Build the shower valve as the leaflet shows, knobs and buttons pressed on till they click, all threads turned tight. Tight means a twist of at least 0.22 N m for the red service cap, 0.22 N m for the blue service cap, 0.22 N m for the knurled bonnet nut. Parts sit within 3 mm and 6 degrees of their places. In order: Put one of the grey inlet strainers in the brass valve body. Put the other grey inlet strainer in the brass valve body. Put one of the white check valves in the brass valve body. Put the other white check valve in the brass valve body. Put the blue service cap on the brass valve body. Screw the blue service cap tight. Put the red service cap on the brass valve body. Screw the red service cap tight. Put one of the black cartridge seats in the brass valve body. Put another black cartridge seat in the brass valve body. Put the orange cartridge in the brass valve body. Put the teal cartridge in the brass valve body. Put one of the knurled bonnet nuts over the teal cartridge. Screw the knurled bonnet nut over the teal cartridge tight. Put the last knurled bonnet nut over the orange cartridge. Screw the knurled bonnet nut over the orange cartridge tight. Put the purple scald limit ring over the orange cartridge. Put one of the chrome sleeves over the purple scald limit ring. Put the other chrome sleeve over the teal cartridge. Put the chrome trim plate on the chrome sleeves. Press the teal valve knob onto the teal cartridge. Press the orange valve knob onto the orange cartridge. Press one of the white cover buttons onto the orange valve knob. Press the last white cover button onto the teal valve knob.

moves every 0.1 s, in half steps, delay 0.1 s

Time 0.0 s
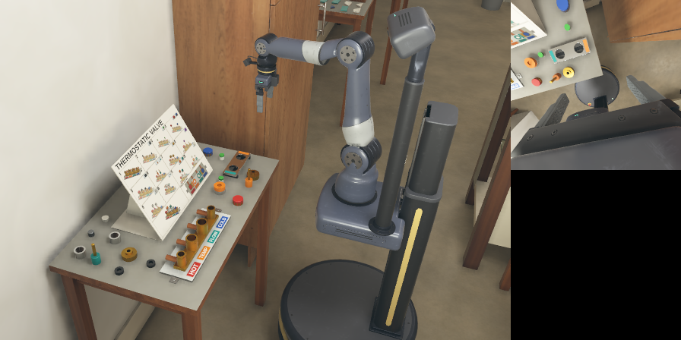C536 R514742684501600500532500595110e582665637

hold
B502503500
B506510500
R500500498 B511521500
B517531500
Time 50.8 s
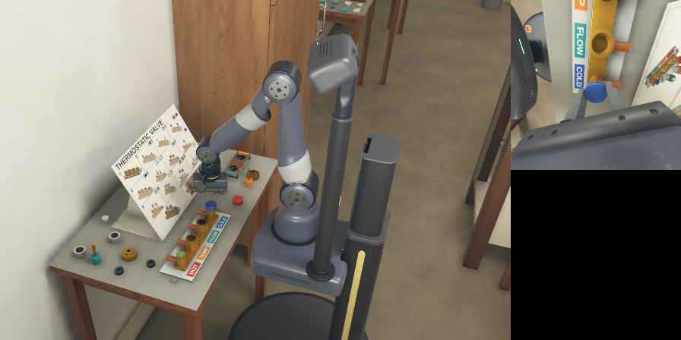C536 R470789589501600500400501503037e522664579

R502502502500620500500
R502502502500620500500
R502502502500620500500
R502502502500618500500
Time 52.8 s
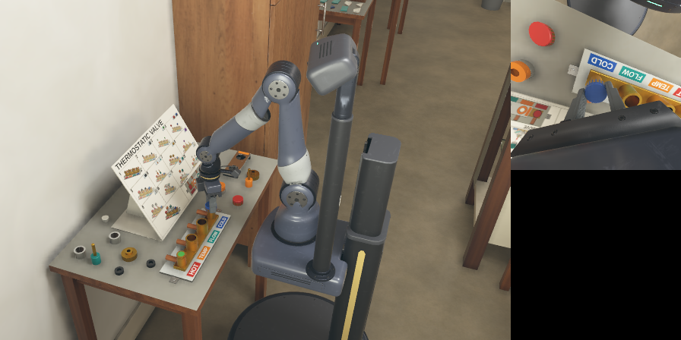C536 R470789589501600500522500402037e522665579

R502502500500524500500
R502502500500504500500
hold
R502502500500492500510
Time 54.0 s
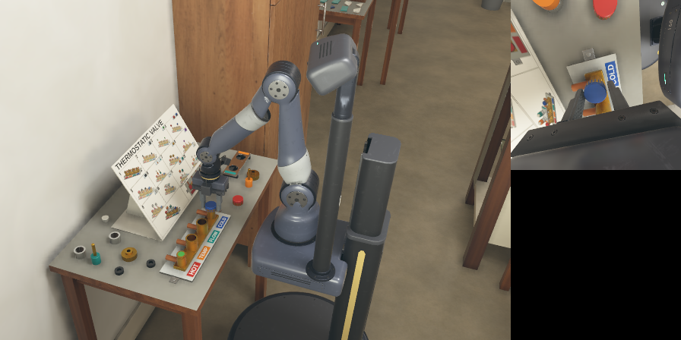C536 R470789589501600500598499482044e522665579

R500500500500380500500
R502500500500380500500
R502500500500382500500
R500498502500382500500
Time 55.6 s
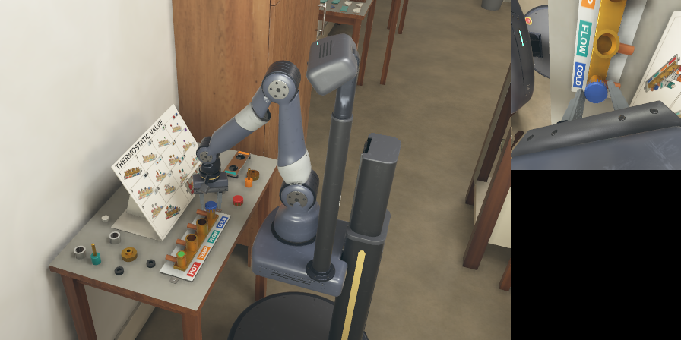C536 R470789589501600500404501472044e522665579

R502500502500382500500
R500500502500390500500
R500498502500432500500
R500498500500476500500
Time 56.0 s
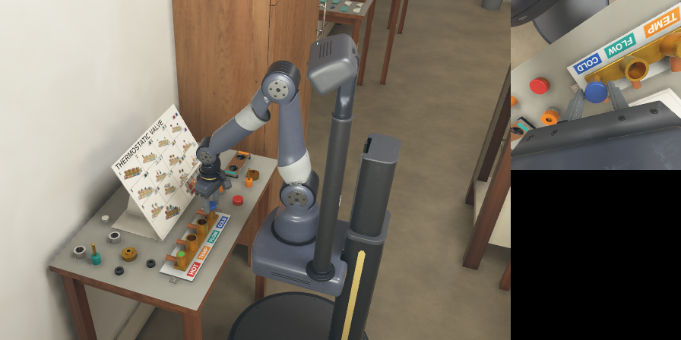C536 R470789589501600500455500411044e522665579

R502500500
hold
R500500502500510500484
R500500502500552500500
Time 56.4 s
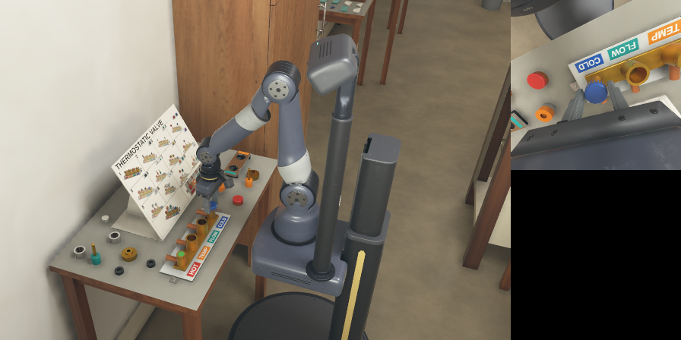C536 R470789589501600500458500409044e522665579

R500500500500594500500
R502500500500612500500
R502500500500616500500
R502500502500618500500
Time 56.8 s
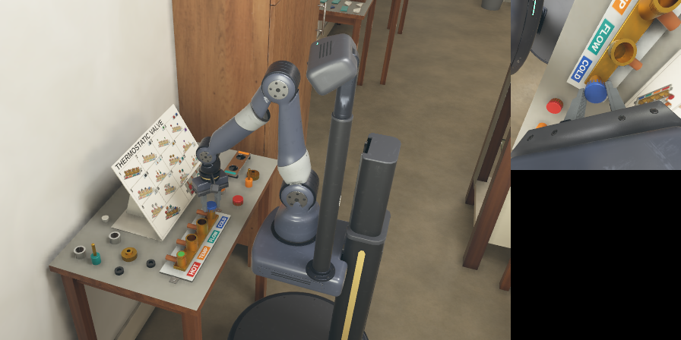C536 R470789589501600500415501448037e522665579

R502500502500622500500
R502500502500620500500
R502500502500616500500
R502500502500618500500
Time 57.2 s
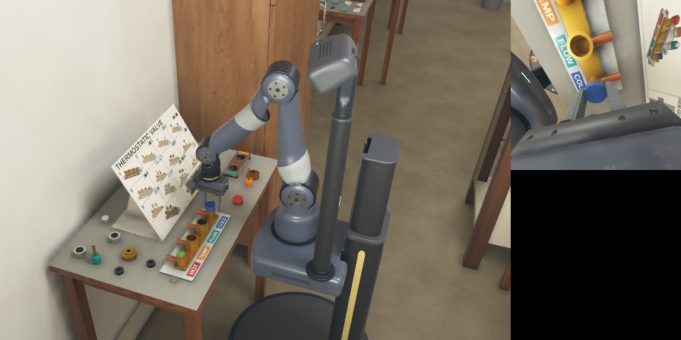C536 R470789589501600500410501544037e522665579

R502500502500618500500
R502500502500616500500
R502500502500620500500
R502500500500620500500
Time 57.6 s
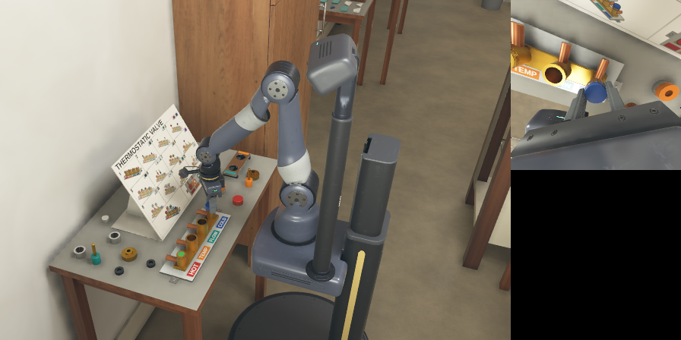C536 R470789589501600500479501598037e522665579

R502500500500616500500
R502500500500618500500
R502500500500618500500
R502500500500618500500
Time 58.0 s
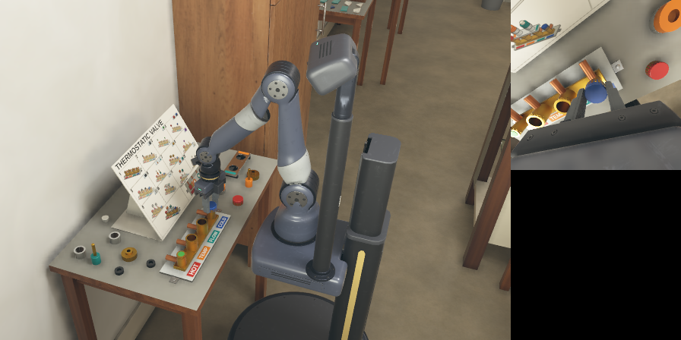C536 R470790589501600500555500584037e522665579

R502500500500620500500
R502500500500620500500
R502500500500616500500
R502500500500616500500
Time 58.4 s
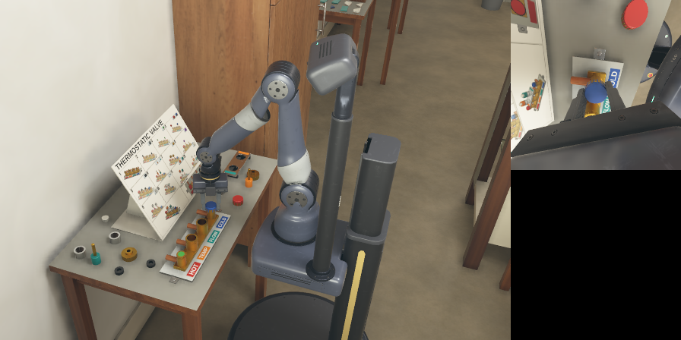C536 R470790589501600500600499509037e522665579

R502500500500616500500
R502500500500618500500
R502500500500620500500
R502500500500622500500
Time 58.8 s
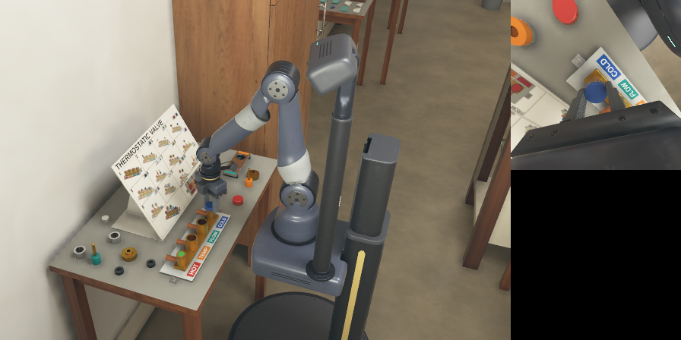C536 R470790589501600500562500421037e522665579

R502500500500612500500
R502500500500570500500
R502500500500524500500
hold
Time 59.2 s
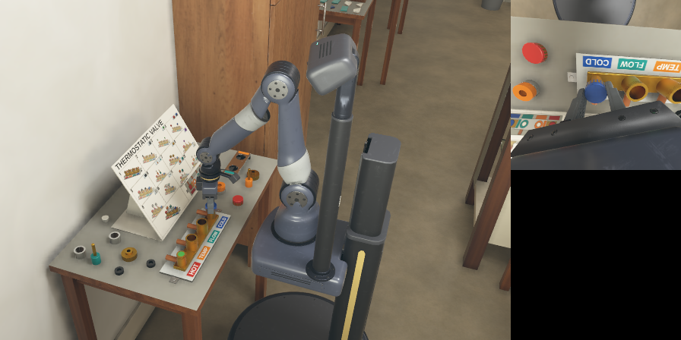C536 R470790589501600500502500400037e521665579

hold
R502500500500448500510
R502500500500398500507
R500500500500382500500
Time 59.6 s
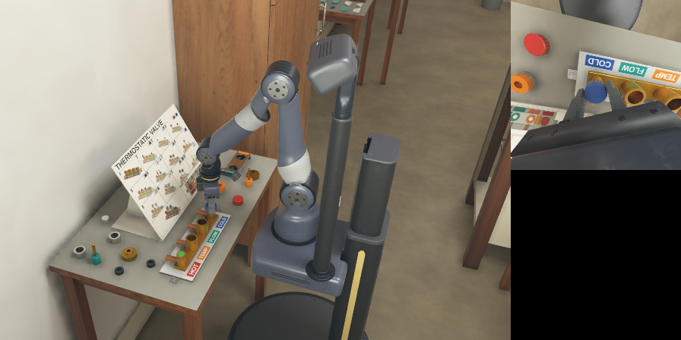C536 R470790589501600500526500404044e521665579

R500498502500382500500
R500498502500382500500
R500498502500380500500
R500500500500382500500
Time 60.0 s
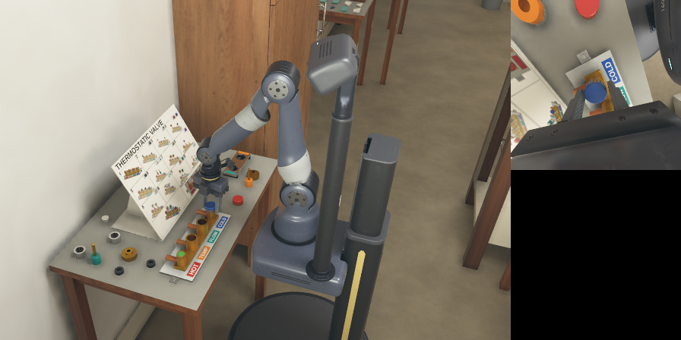C536 R470790589501600500592500461044e522665579

R500500500500380500500
R502500500500380500500
R502500502500380500500
R500500502500382498500
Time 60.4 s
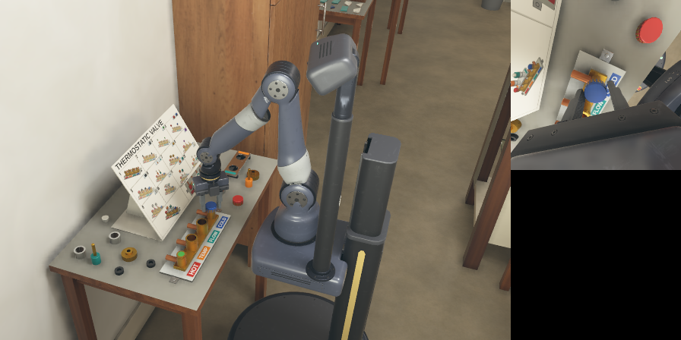C536 R470790589500600500588500547044e522665579

R500500500500382498500
R500498500500382500500
R502498502500382500500
R502500502500382500500
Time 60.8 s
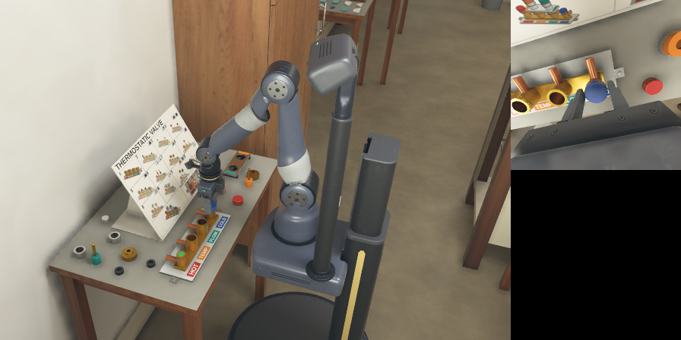C536 R470790589501600500518500598044e521665579

R500500500500380500500
R500500500500382500500
R500500500500384500500
R502500502500382500500
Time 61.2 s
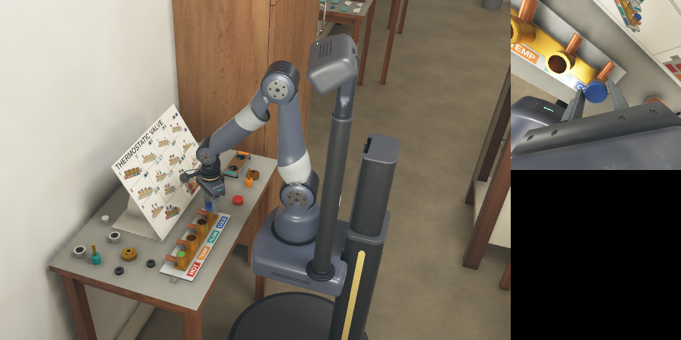C536 R470790589501600500434501575044e521665579

R502498502500380500500
R500498500500380500500
R500500500500380500500
R500500500500382500500
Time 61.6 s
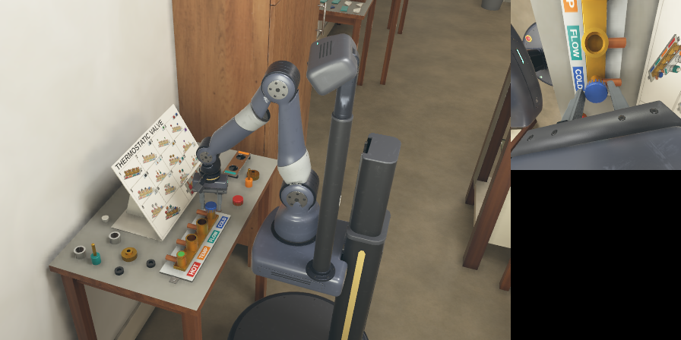C536 R470790589501600500400501495044e522665579

R502500502500380500500
R500500502500382500500
R500500500500392500500
R500498500500432500500
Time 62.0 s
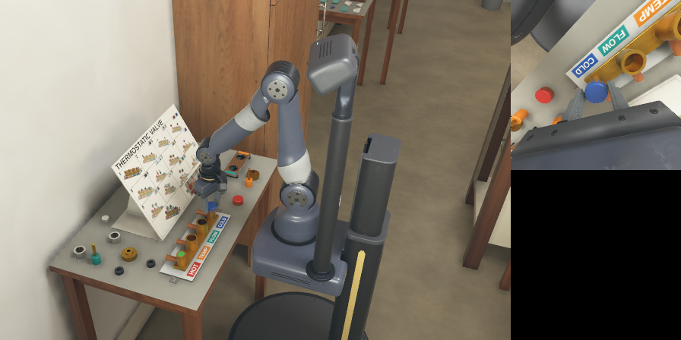C536 R470790589501600500441501419044e521665579

hold
hold
hold
R502500502500550500484
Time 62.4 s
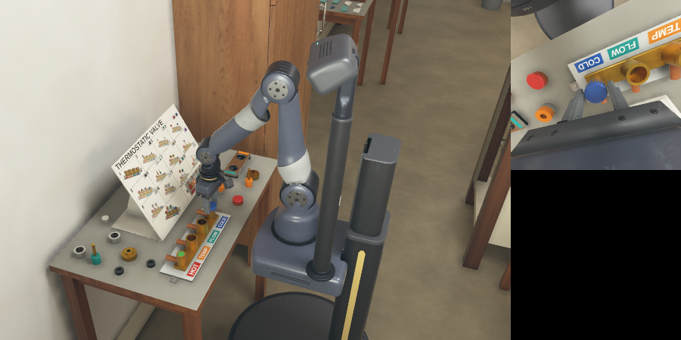C536 R470790589501600500459501409044e521665579

R502500500500600500500
R502500500500616500500
R502500502500618500500
R502500502500618500500
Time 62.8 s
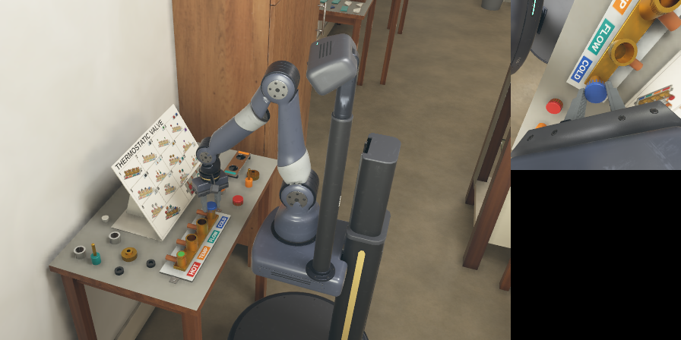C536 R470790589501600500415501448037e521665579

R502500502500618500500
R502500502500618500500
R502500502500616500500
R502500502500620500500
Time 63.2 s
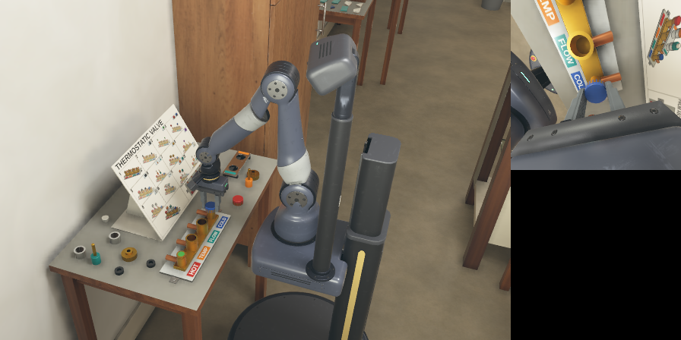C536 R470790589501600500410501544037e521665579

R502500502500620500500
R502500502500620500500
R502500502500620500500
R502500502500618500500
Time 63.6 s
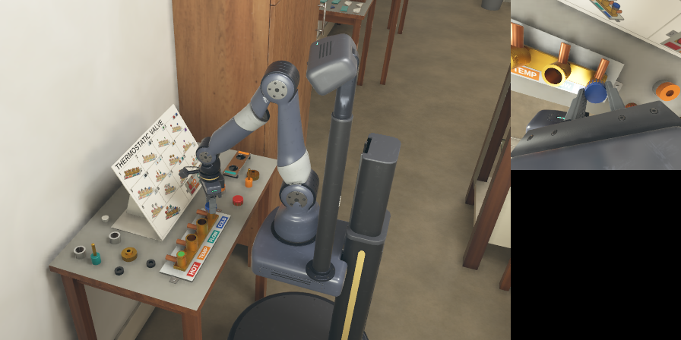C536 R470790589501600499479501598037e521665579

R502500502500618500500
R502500500500620500500
R502500500500618500500
R502500500500620500500
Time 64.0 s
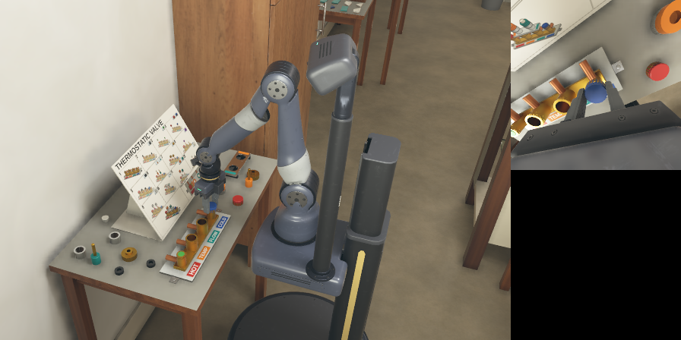C536 R470790589501600499563500578037e521665579

R502500500500618500500
R502500500500620500500
R502500500500618498500
R502500500500618498500
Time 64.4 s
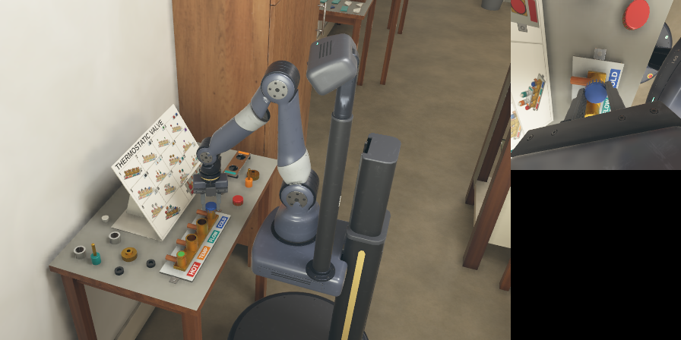C536 R470790589500600500599500510037e521665579

R502500500500620500500
R502500500500618500500
R502500500500618500500
R502500500500618500500
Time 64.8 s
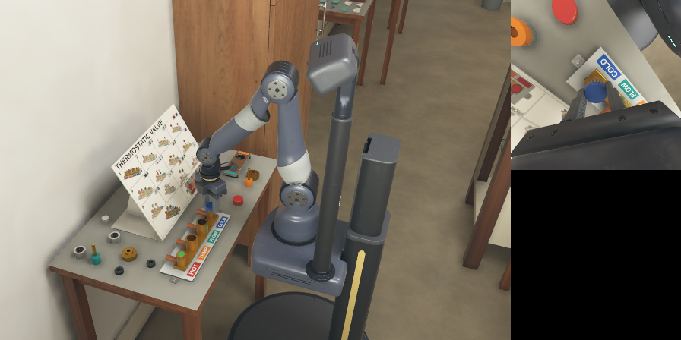C536 R470790589501600500562500421037e521665579

R502500500498610500500
R502500500498570500500
R502500500500524500500
hold
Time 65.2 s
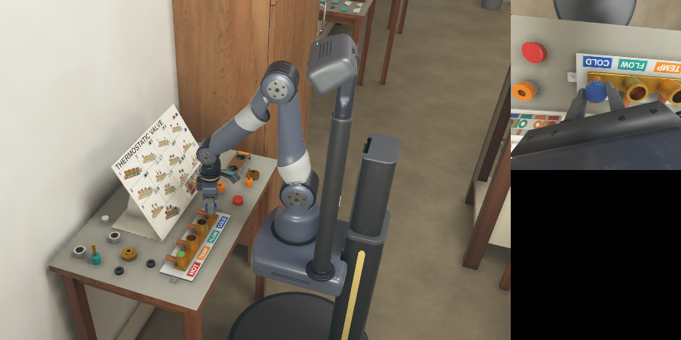C536 R470790589501600500503500400037e521665579

hold
R502500500500450500510
R502500500500400500508
R500500500500382500500
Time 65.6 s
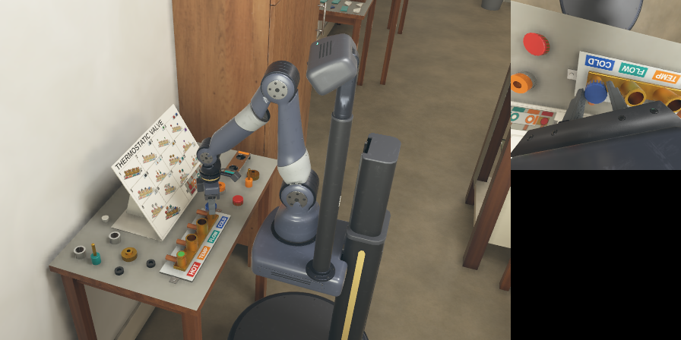C536 R470790589501600500528500404045e521665579

R500500502500382500500
R500500502500380500500
R500498502500382500500
R500498500500384500500
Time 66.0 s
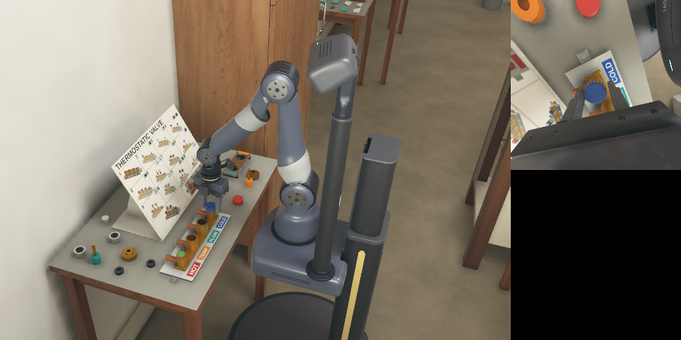C536 R470790589500600500592500462045e521665579

R500500500500382500500
R500500500500382498500
R500500502500382498500
R502500502500382500500
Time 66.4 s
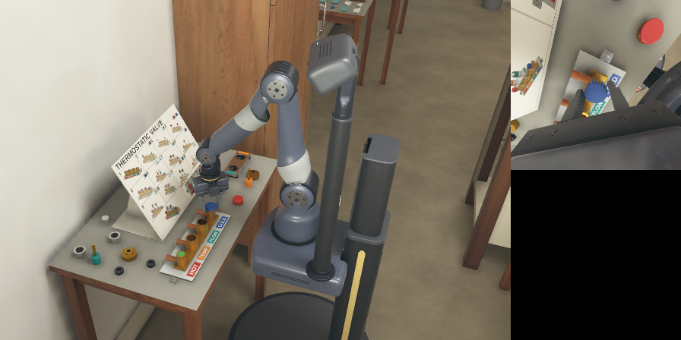C536 R470790589501600500587499549045e521665579

R502498500500384500500
R500498500500382500500
R500500502500382500500
R500500502500380500500
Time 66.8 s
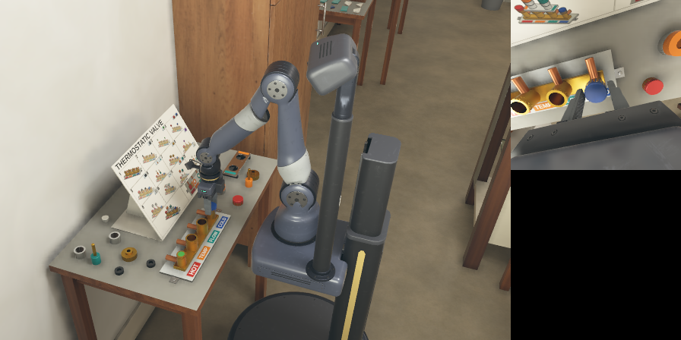C536 R470790589501600500516500599045e521665579

R502500500500382500500
R502500500500380500500
R500500500500382500500
R500498502500384500500
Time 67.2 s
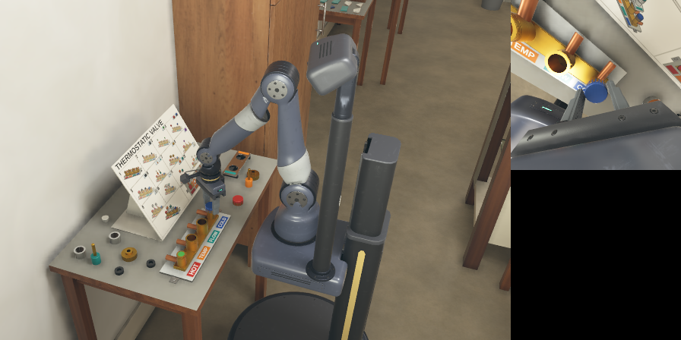C536 R470790589501600500433500575045e521665579

R500498502500380500500
R502500500500384500500
R502500500500382500500
R500500500500382500500
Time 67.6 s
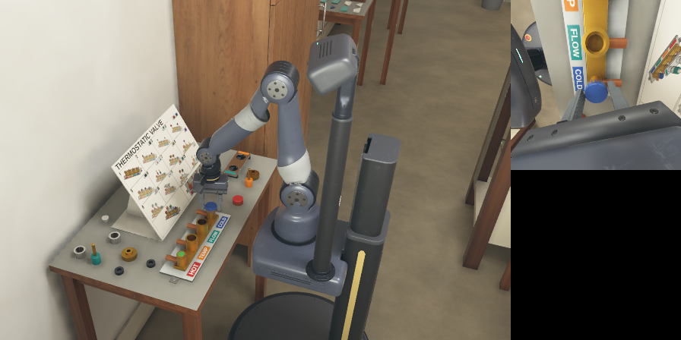C536 R470790589501600500400501493045e521665579

R500500502500384500500
R500500502500382500500
R502498500500388500500
R502498500500432500500
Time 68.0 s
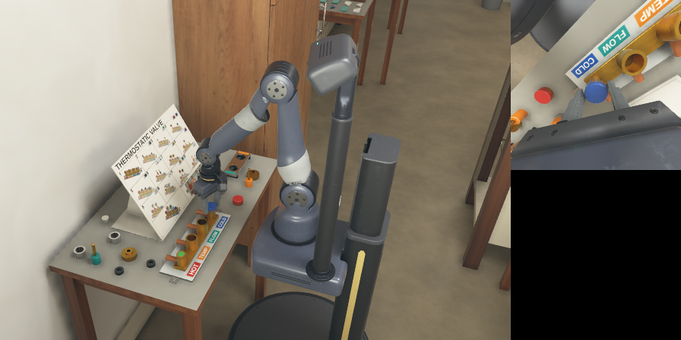C536 R470790589501600500442500419045e521665579

hold
R500500502500496500500
hold
hold
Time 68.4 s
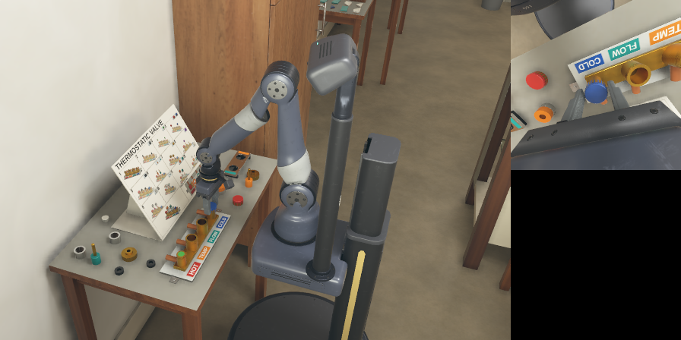C536 R470790589501600500460500408045e521665579

R500500500500550500483
R500500500500600500500
R500500500500620500500
R502500502500620500500
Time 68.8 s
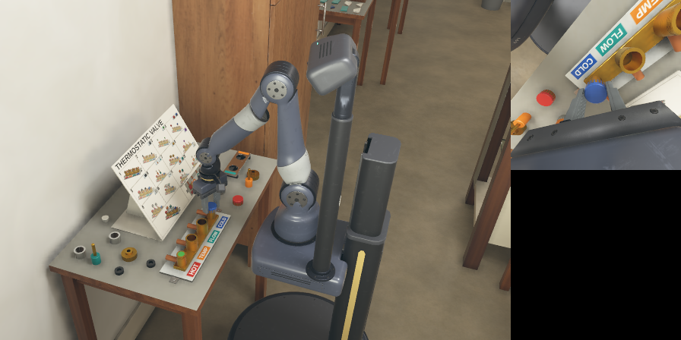C536 R470790589501600500422501437038e521665579

R502500502500620500500
R502500502500618500500
R502500502500618500500
R502500502500618500500
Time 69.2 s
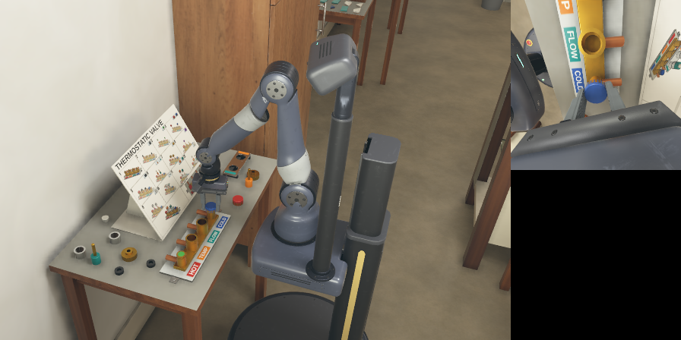C536 R470790589501600500402501522037e521665579

R502500502500620500500
R502500502500618500500
R502500502500616500500
R502500502500618500500
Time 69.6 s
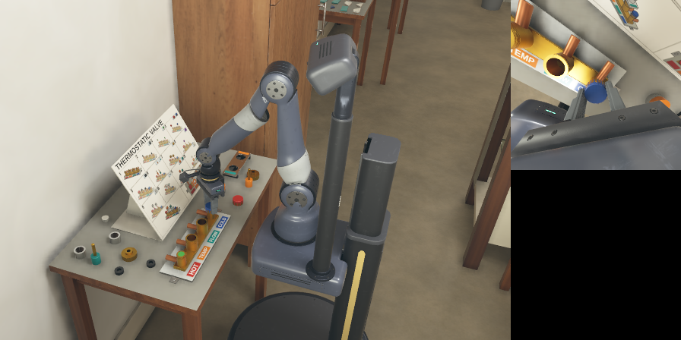C536 R470790589501600499457501590037e521665579

R502500502500620500500
R502500500500620500500
R502500500500618500500
R502500500500620500500
